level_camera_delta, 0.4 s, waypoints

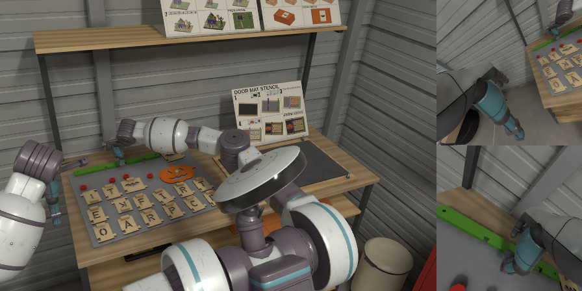R -395 990 1425, -2 100 4, -46 -5 88, 21, tips 25 29 133, 25 87 135, 8 54 93. L -430 718 795, -1 100 0, 66 0 -75, 119, tips 21 14 152, 30 -130 154, 6 -130 154. Base. Camera 1021, 3 53 85, 100 -6 0

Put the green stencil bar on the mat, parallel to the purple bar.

R501525500t500500500i500500500m500500500 L500500500 B500500500
